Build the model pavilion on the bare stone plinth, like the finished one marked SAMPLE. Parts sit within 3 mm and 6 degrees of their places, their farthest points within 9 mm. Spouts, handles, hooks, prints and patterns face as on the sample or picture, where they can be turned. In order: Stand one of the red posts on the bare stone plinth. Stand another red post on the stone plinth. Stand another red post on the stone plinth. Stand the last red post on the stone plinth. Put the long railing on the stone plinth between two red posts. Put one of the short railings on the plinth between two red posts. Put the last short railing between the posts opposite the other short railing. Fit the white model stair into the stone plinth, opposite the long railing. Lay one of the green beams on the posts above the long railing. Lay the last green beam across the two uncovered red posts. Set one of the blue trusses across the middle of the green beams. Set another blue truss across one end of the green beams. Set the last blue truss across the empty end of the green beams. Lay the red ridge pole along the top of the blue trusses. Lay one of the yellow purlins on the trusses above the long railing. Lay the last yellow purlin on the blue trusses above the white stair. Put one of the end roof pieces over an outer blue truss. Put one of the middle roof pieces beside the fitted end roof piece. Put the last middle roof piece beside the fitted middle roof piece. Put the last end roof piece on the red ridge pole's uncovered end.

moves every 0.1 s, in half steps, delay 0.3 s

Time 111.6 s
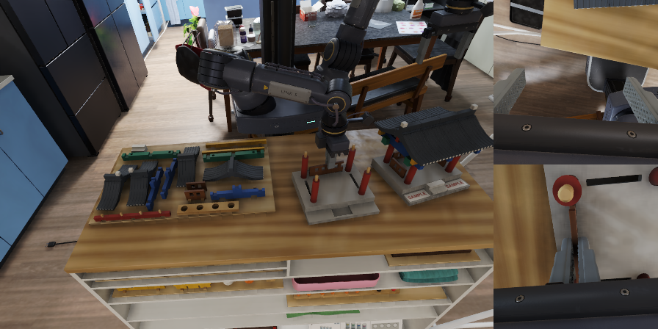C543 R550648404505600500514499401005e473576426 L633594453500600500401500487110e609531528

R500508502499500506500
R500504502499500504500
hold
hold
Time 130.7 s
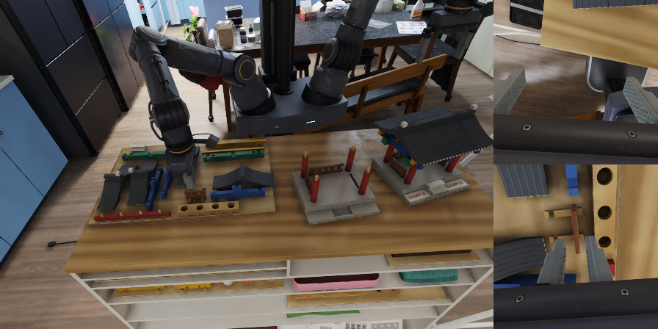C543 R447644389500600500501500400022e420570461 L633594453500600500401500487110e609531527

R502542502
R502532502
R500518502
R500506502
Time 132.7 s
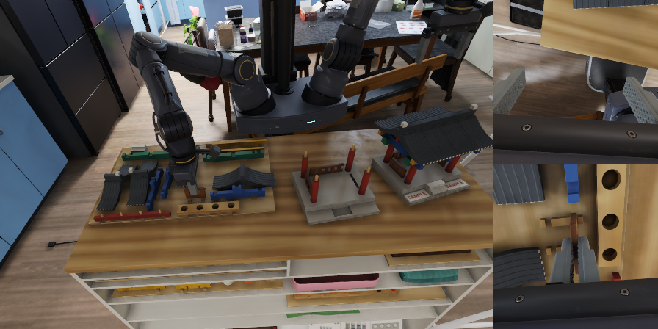C543 R448651389500600500501500400005e419573459 L633594453500600500401500487110e609531527

R581442505500512500500
R594458508500522500500e536478477
R592470507500530500500e534486473
R587476506500534500500
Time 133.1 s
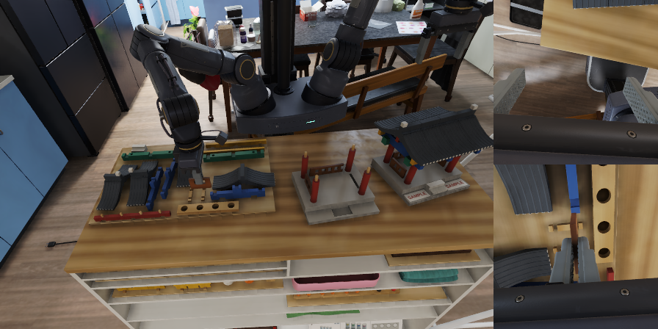C543 R456640389500600500500500400005e422568460 L632594453500600500401500487110e609531527

R583478505500536500500
R581478505500536500500
R581478505500536498500
R583478505498536498500e541494472
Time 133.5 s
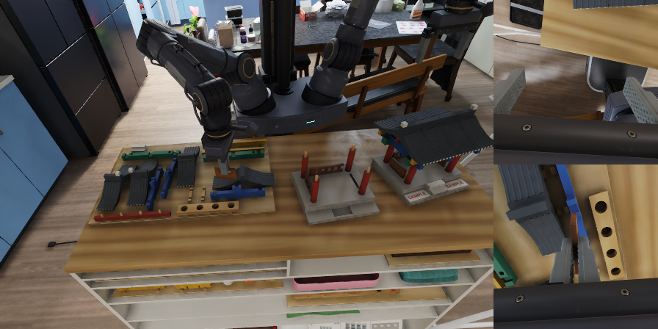C543 R475634390499600500477500403005e430564454 L633594453500600500401500487110e609531527

R583478505498536500500e543496470
R583478505500536500500
R583478505500536498500
R582478507500536498500
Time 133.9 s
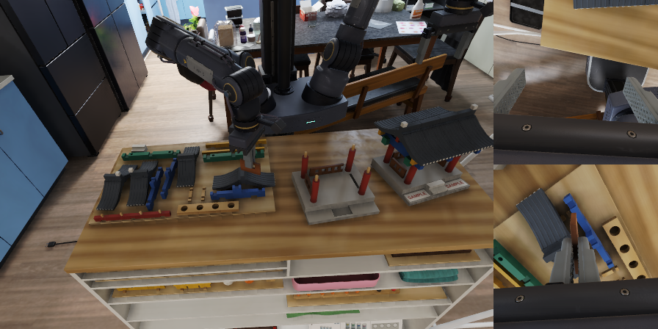C543 R493630391500600500452500412005e439561449 L633594453500600500401500487110e609531527

R582478507500536500500
R581480505500536500500
R583478505498536500500e560502476
R581478505498536500500e560504478
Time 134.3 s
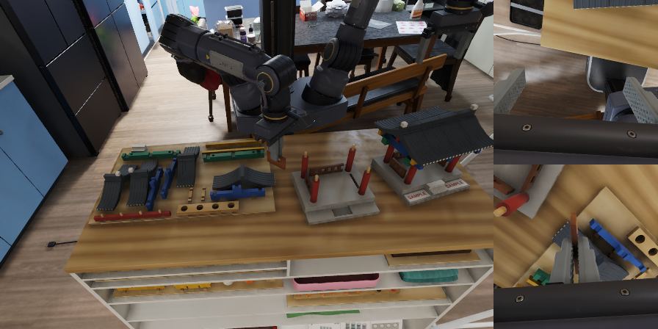C543 R513625392500600500428500430005e453559442 L633594453500600500401500487110e609531527

R580478507500536500500e563502481
R580478507500536498500e569502484
R581478505498536498500e570504486
R581478505498534500500
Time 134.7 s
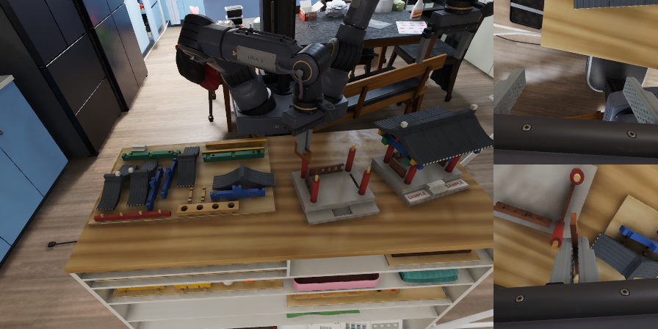C543 R529621392500600500414500449005e463559438 L633594453500600500401500487110e609531527

R587478506500534500500
R592482507500530500500
R589502505498520500500
R579528504498510500500
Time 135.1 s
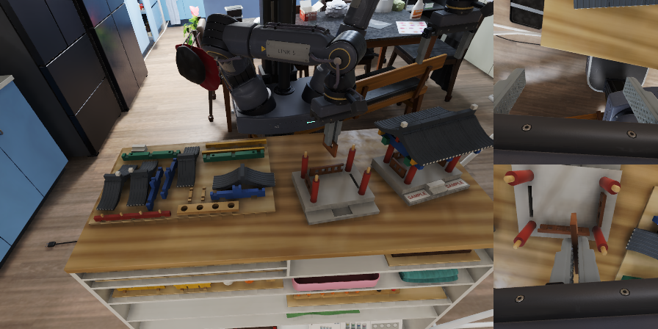C543 R549616393500600500403500477005e483560435 L633594453500600500401500487110e609531528

R553562503
R526588501e515538479
R508596502500500498500e497540475
R500594502e493538476
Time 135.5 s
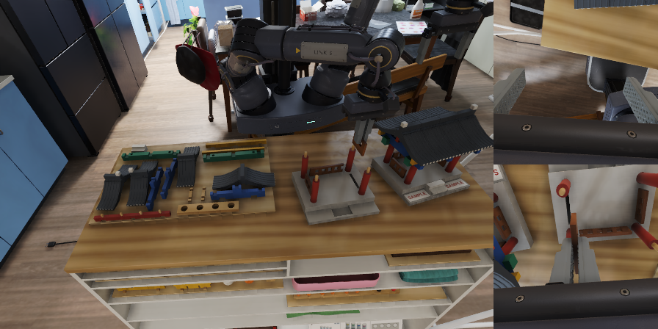C543 R566622394499600500401499486005e498565434 L633594453500600500401500487110e609531528

R497574503
R497552503
R498532502
R498518502
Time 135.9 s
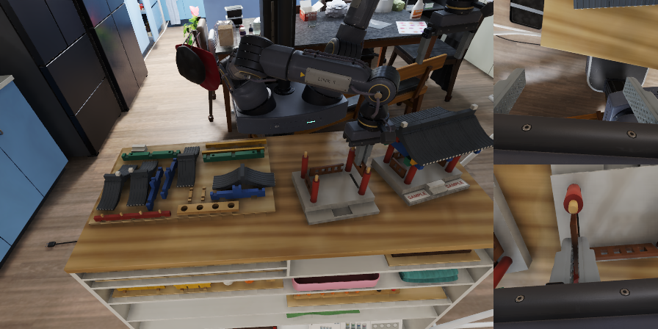C543 R567639394500600500401500486005e498571430 L633594453500600500401500487110e609531528

hold
R498500502
hold
hold
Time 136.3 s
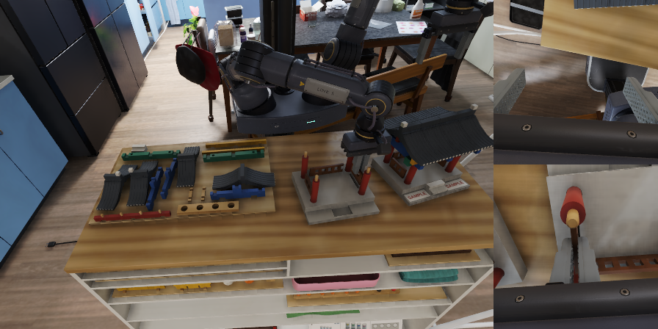C543 R567646394500600500401500486005e498574428 L633594453500600500401500487110e609531528

hold
R496498501
hold
R496498501
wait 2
R495502503492500498500
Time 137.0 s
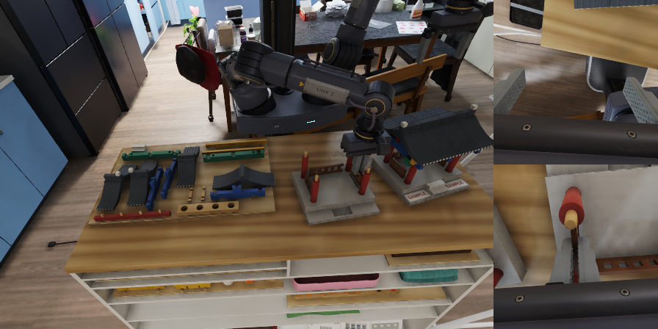C543 R567646394500600500401500486005e497574428 L633594453500600500401500487110e609531528

R495506503484500499500
R497508503486500499500
R500508502
R498508502
R498506502
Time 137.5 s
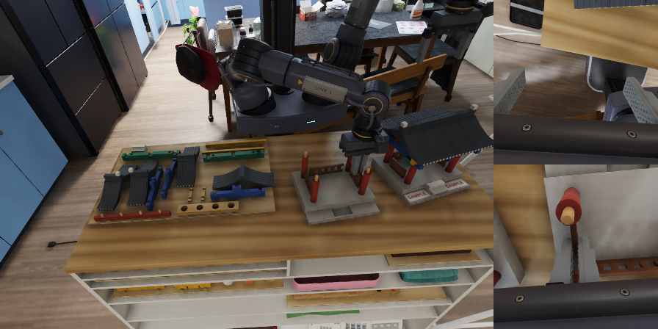C543 R566647394500600495401500486005e496572429 L633594453500600500401500487110e609531528

R497502503
R497502505
R497504505
R497506503
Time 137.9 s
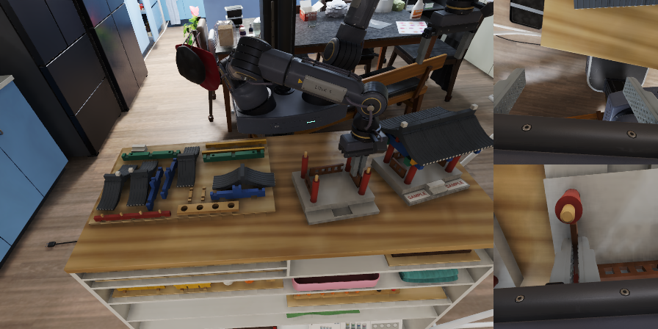C543 R566648394500600492401499486005e496572429 L633594453500600500401500487110e609531527

R498506502504500501500
R498506500510500500500
R498506500512500501500
R498506500510500502500
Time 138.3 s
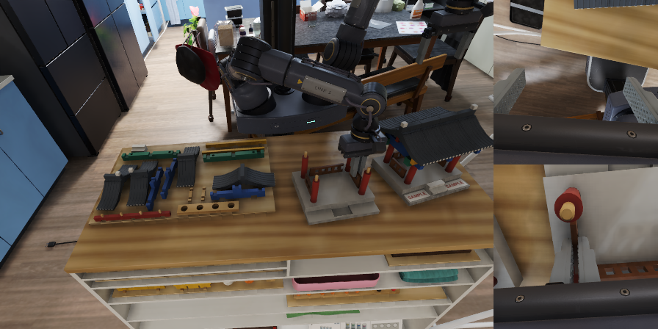C543 R566649394501600492401500486005e496572429 L633594453500600500401500487110e609531528

hold
hold
hold
R498500502500500500510
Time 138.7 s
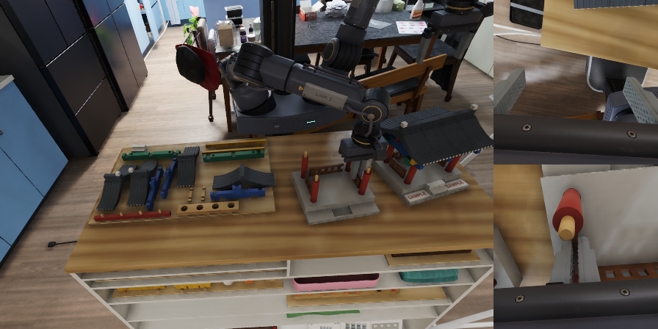C543 R566651394500600500401500486005e497575427 L633594453500600500401500487110e609531528

hold
hold
hold
hold
hold
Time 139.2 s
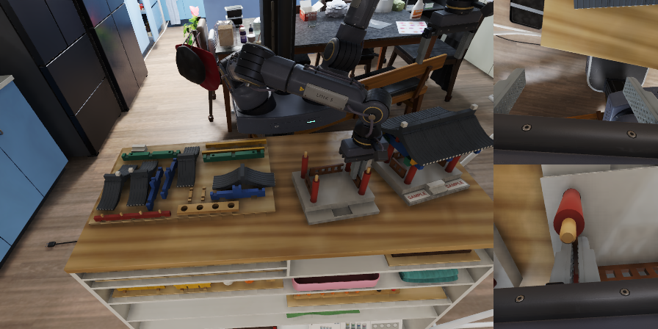C543 R567651394499600500401499486006e498575427 L633594453500600500401500487110e609531528

hold
hold
hold
R498484500
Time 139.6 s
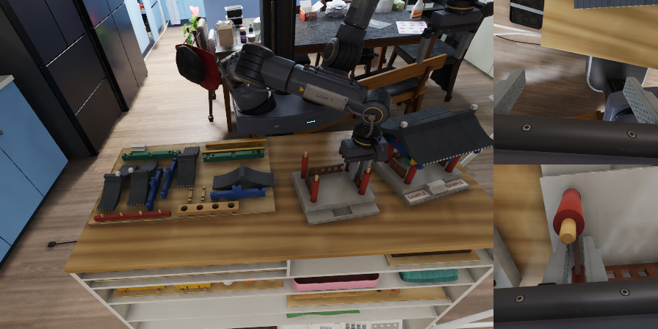C543 R566651394499600500401499486015e498576427 L633594453500600500401500487110e609531528

R498466502
R498440502e496482507
R495416503e496476511
R489402504
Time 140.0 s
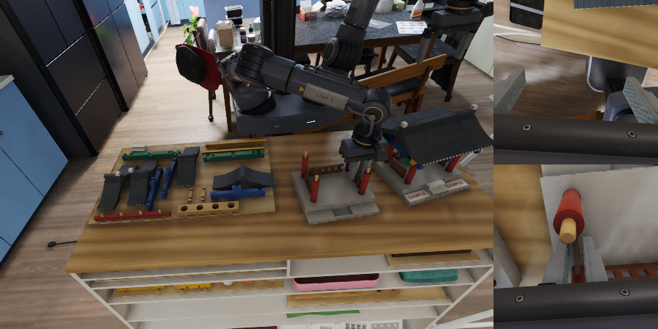C543 R566650394499600500401499486015e498575428 L633594453500600500401500487110e609531528

R476402509500500500540
R449424518500500500540
R423450525500502500540
R406484529500502500540
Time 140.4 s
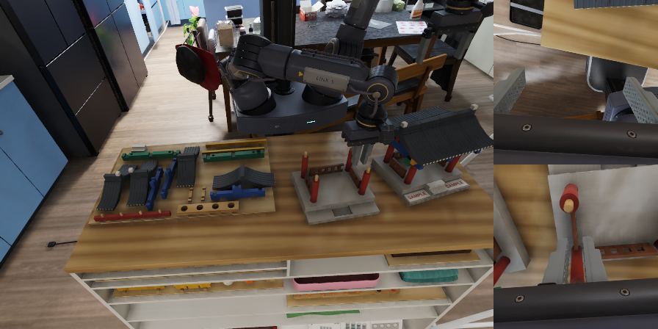C543 R566634394499600500401499486015e496569430 L633594453500600500401500487110e609531528

R397504533502502500540e399470522
R394514535502502500540e400474528
R395514533500504500500e406474537
R394514535500504500500e413472545
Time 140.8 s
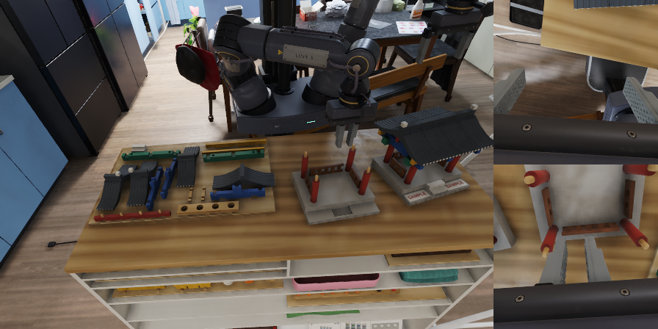C543 R552623398500600499401500487026e483559435 L633594453500600500401500487110e609531527

R397514533502504500500e420474550
R399512534502504500500e427474556
R397514533500504500500e433476564
R395514533500506500500e438474571
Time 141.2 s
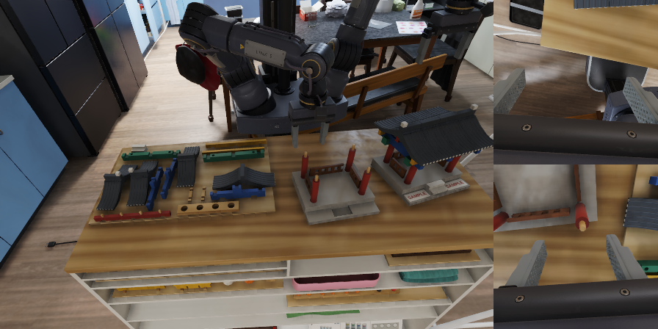C543 R527627406500600499401500490066e458552446 L633594453500600500401500487110e609531527

R397514533e450474573
R399514534500504500500e459474577
R397514533500504500500e469474579
R397514533500506500500e479474579
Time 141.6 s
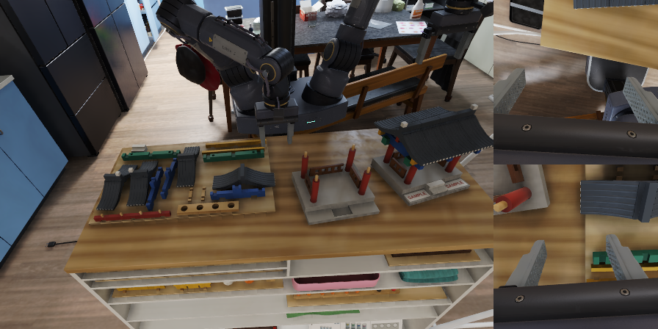C543 R508630412500600500400500493066e447547457 L633594453500600500401500487110e609531527

R399512534
R396514535502504502500
R397514533502504502500
R399514532500504500500
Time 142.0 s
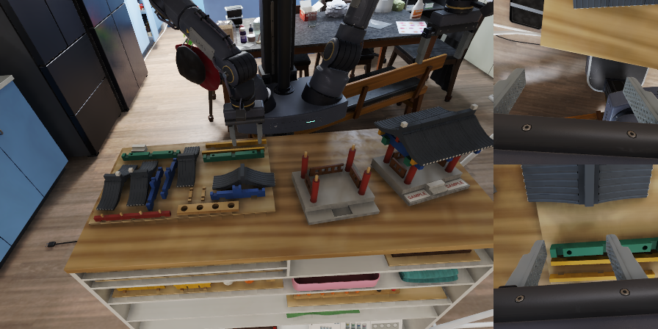C543 R486633419501600499400501496066e440542475 L633594453500600500401500487110e609531527

R397514533500506500500
R396512535
R396514535500504502500
R399514534500504502500
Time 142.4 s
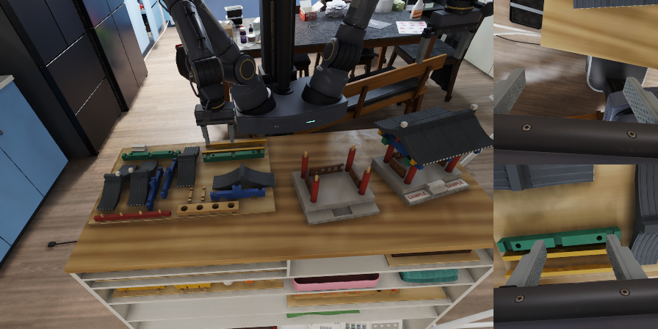C543 R464636426500600500400500499066e443536489 L633594453500600500401500487110e609531527

R399514534500504500500
R395514533500504500500
R397514533500504500500
R399514534500504502500
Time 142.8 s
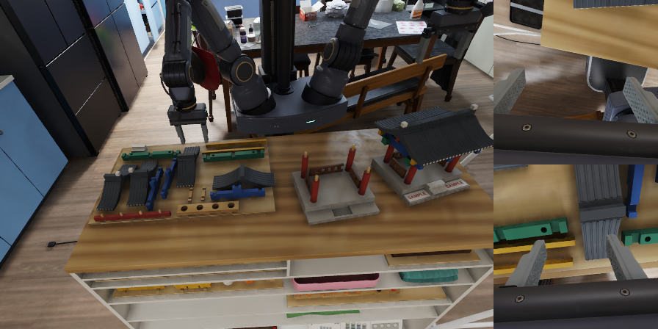C543 R442639433500600500400500503066e447533495 L633594453500600500401500487110e609531527

R399514534500504502500
R399514532500506500500e463520502
R397514533500506500500e456524505
R399512534
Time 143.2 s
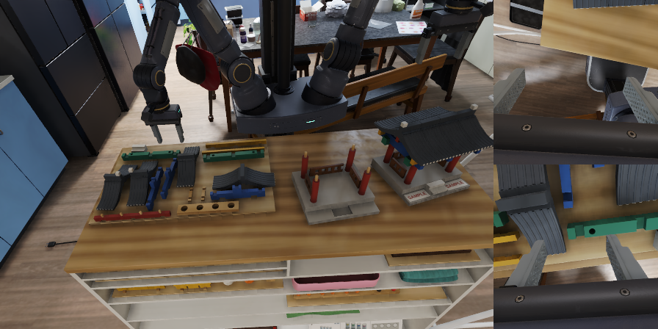C543 R417643441500600500400500506066e443535496 L633594453500600500401500487110e609531527

R412512530
R430510524
R447506517
R467502511
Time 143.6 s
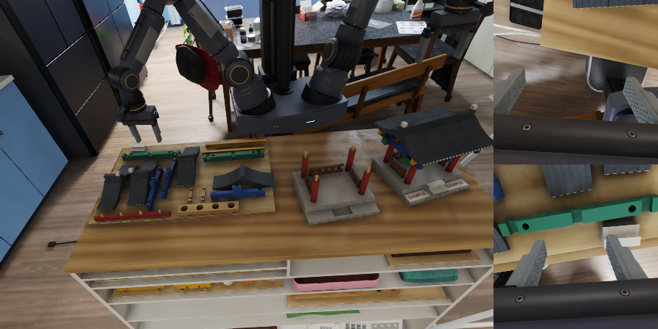C543 R396646448501600500400501509066e434540496 L632594453500600500401500487110e609531527

R482502506
hold
hold
hold
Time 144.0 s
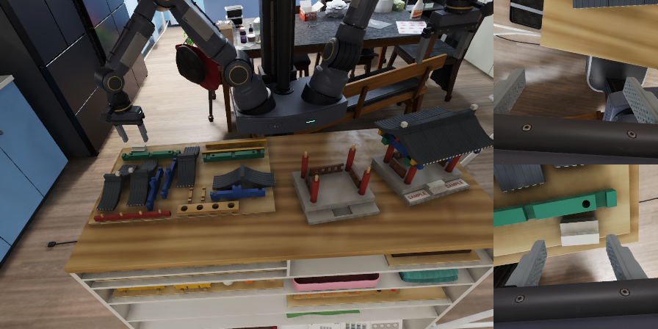C543 R386648451501600500400501509066e430543496 L632594453500600500401500487110e609531527

hold
hold
R504498501
hold
hold
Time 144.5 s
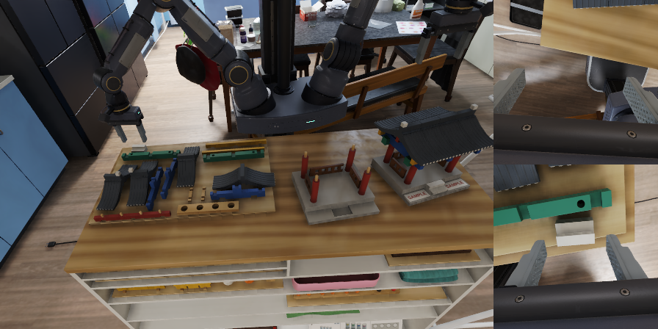C543 R385648451500600500400500509066e430543496 L632594453500600500401500487110e609531527

hold
R500514502
R500528500
R502540500
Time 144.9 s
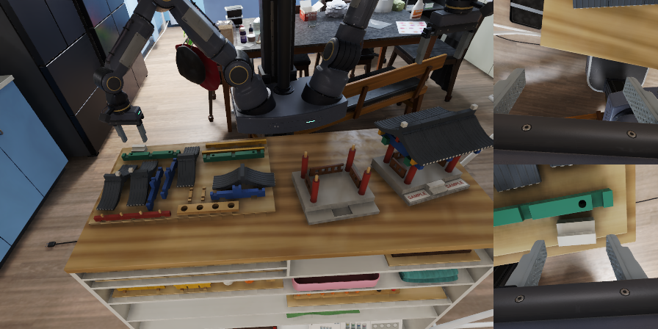C543 R386648451500600500400500509066e430543496 L632594453500600500401500487110e609531527

R500542500
R500534502
R502520502
R502508502
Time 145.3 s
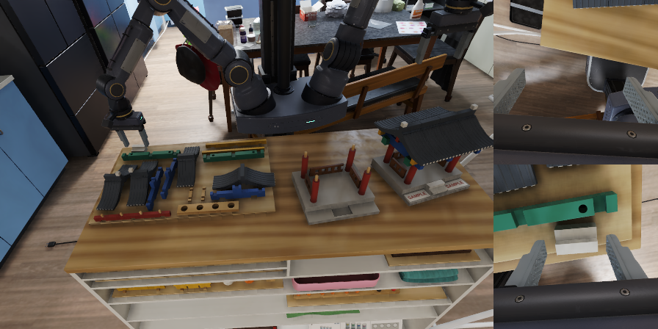C543 R386654451500600500400500509066e427545496 L632594453500600500401500487110e609531527

hold
hold
R502498500500500500460
R502498500500500500460
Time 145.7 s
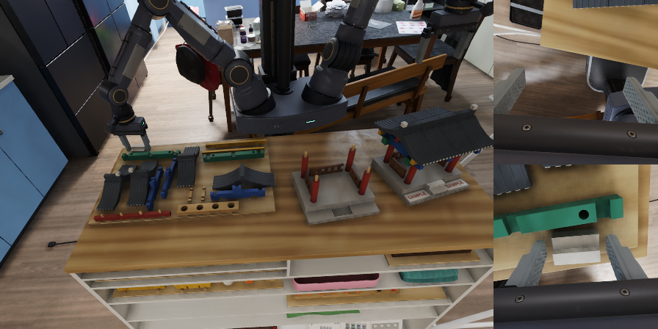C543 R386658451500600500400500509066e425548495 L632594453500600500401500487110e609531527

R500498502500500500460
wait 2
R502500500500500500460
R502500500500500500490
R502500500500500500490
R502500500500500500490
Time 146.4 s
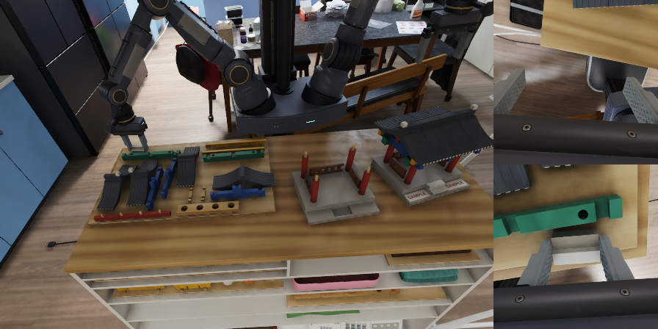C543 R386658451500600500400500509049e425548495 L632594453500600500401500487110e609531527

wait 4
R502492502
R502480500
R509460498
R520444492
R547440479
R573448466
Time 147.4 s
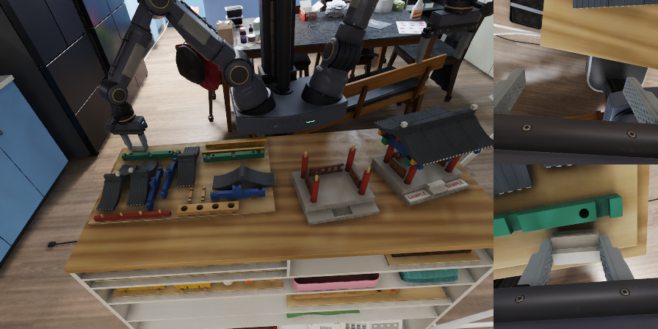C543 R386657451500600500400500509049e426547495 L632594453500600500401500487110e609531527

R589462457
R595476455500498500500
R595482455500496500500
R597484455500496500500e516492499
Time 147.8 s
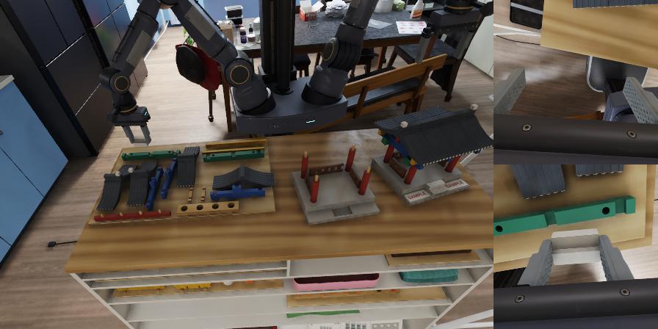C543 R395645446500600500400500509049e434540495 L632594453500600500401500487110e609531527

R599484456500496500500
R600484454500496498500
R596482453498494498500
R595484455
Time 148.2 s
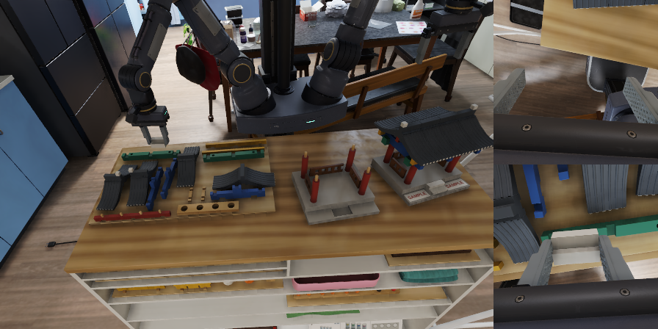C543 R418641435499600500400499507049e441536494 L633594453500600500401500487110e609531527

R595484455500496500500
R597484455500494500500
R600484454
R597484455500496500500
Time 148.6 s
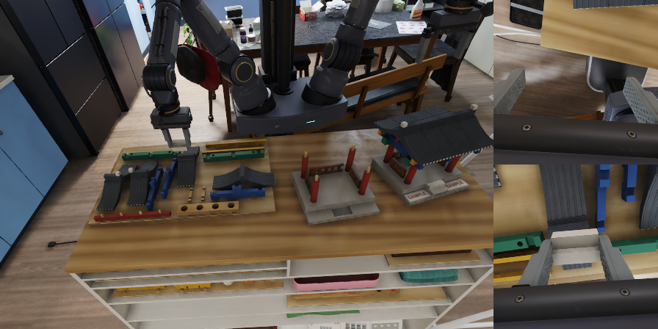C543 R436638426500600500400500504049e441536492 L633594453500600500401500487110e609531527

R598484453500494500500e486526442
R596484453e491528437
R597484455498496498500e500528431
R595484457498496498500
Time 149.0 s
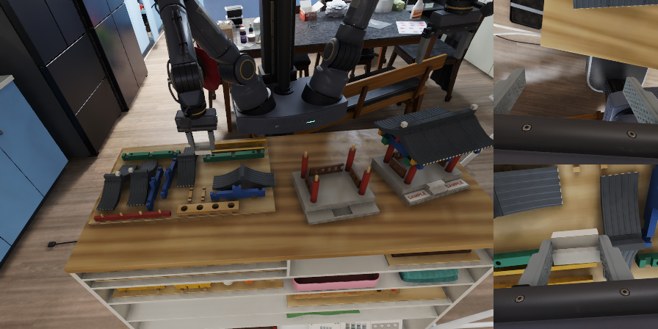C543 R457635416499600500400499500049e439540483 L633594453500600500401500487110e609531527

R597484455500494500500
R597484455500494500500
R595484455
R595484455498496500500
